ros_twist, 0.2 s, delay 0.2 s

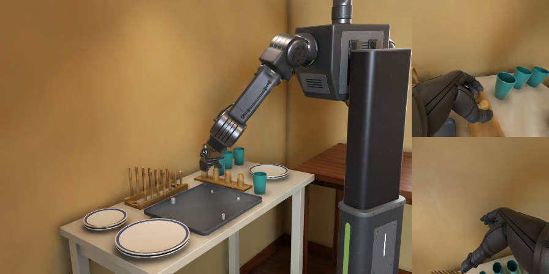R 579 -85 1252, -3 96 -29, 100 4 0, 81, tips 13 -10 103, 18 89 104, 3 90 105, -11 90 102, -24 88 86. L 522 226 879, 26 -68 -69, -93 -36 1, 44, tips 13 -11 104, 18 -68 105, 3 -68 105, -10 -68 102, -23 -69 92. Base. Camera -861 1039 1386, 85 -48 -23, -49 -87 -3

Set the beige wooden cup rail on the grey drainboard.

right_twist: {linear: {x: 0.000, y: 0.000, z: 0.000}, angular: {x: 0.00, y: 0.00, z: 0.00}}
right_gripper: {position: 0.081}
right_thumb: {thumb_x: 0.000, thumb_y: 0.000, thumb_z: 0.000}
right_index: {index_x: 0.000, index_y: 0.000, index_z: 0.000}
right_middle: {middle_x: 0.000, middle_y: 0.000, middle_z: 0.000}
right_ring: {ring_x: 0.000, ring_y: 0.000, ring_z: 0.000}
right_little: {little_x: 0.000, little_y: 0.000, little_z: 0.000}
left_twist: {linear: {x: 0.005, y: -0.005, z: -0.111}, angular: {x: -0.01, y: -0.02, z: 0.00}}
left_gripper: {position: 0.044}
left_thumb: {thumb_x: 0.000, thumb_y: 0.000, thumb_z: 0.000}
left_index: {index_x: 0.000, index_y: 0.000, index_z: 0.000}
left_middle: {middle_x: 0.000, middle_y: 0.000, middle_z: 0.000}
left_ring: {ring_x: 0.000, ring_y: 0.000, ring_z: 0.000}
left_little: {little_x: 0.000, little_y: 0.000, little_z: 0.000}
cmd_vel: {linear: {x: 0.000, y: 0.000}, angular: {z: 0.00}}
